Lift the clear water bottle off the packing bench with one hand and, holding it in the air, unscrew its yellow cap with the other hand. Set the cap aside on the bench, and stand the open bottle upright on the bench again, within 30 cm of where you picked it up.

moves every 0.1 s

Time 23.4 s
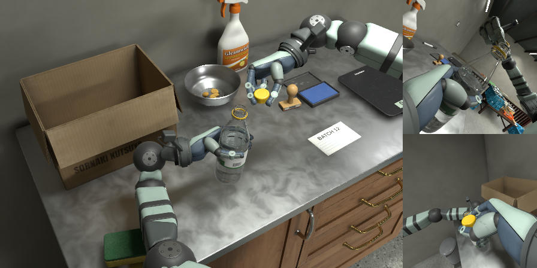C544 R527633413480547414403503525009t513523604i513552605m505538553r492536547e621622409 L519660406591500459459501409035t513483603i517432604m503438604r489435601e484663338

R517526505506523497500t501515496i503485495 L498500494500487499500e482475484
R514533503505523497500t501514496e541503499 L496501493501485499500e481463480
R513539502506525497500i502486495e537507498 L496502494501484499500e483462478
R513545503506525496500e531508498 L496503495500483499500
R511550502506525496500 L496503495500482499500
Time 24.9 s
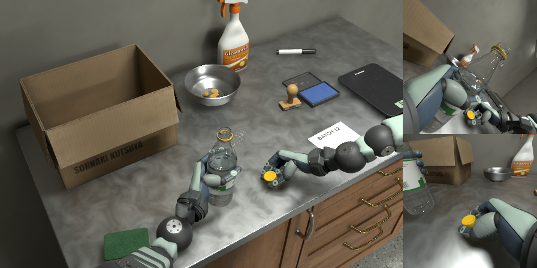C544 R536698417431565467456500590009t513523604i513551605m505538553r492536547e645639413 L513668403591492541542502409035t513483603i517432604m503438604r489435601e470633311

R500502500 L500504498500497500500
L501501499500499500500
hold
hold
hold
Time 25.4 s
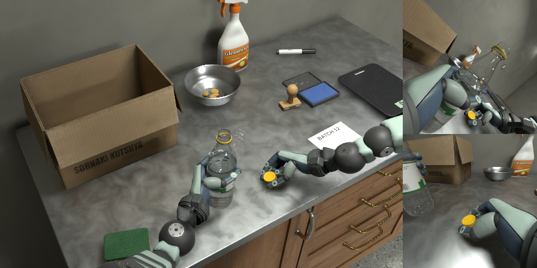C544 R535699418431565467456500590009t513523604i513551605m505538553r492536547e644639413 L512669403589492544544502410035t513483603i517432604m503438604r489435601e470634311

hold
hold
R501500499 L501497500
hold
L501497499
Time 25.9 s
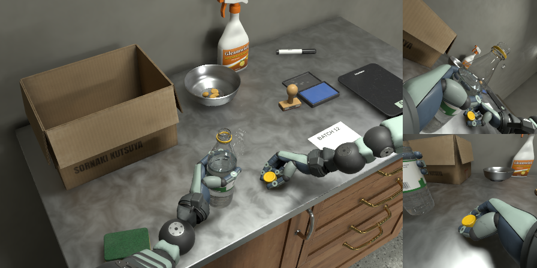C544 R535699418431565467456500590009t513523604i513551605m505538553r492536547e644639413 L512669403589492544544502410035t513483603i517432604m503438604r489435601e470633312

hold
hold
hold
R501501499
R501503499
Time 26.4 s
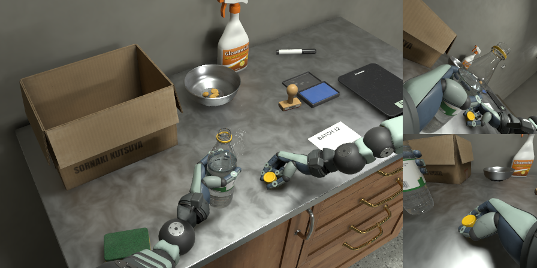C544 R536699418431565467456500590009t513523604i513551605m505538553r492536547e644639413 L512669403589492544544502410035t513483603i517432604m503438604r489435601e470633311

R501504499
R500504499 Lt503466489m501510497r501508498
R501499499t500516495i502485495
Rt500517495i503485495
hold
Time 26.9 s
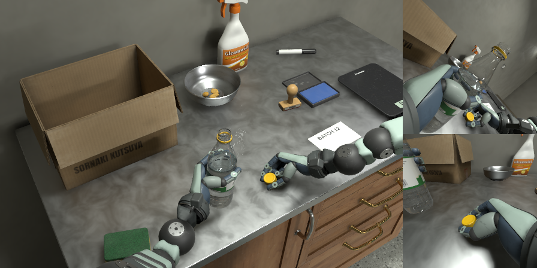C544 R536700418431565467456500590009t513523604i514551605m505538553r492536547e644640413 L512669403589492544544502410035t512483603i517432604m503438604r489436601e470633311

Ri503484494
hold
hold
Rt501514496i501488495
R502499499t500505499i500495499
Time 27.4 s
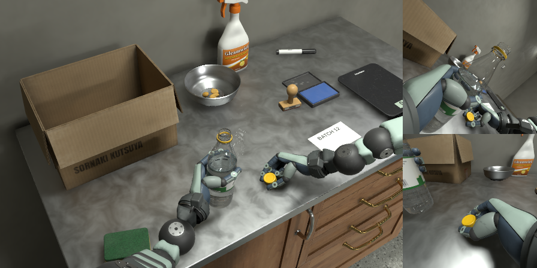C544 R536700418431565467456500590009t513523604i514551605m505538553r492536547e644640413 L512669403589492544544502410035t512483603i517432604m503438604r489436601e470633311

Rt500499500i500501500
R502499500
R502499500
R502499500t500499500i501500500
R503498500t500498500i500502500 L501500499
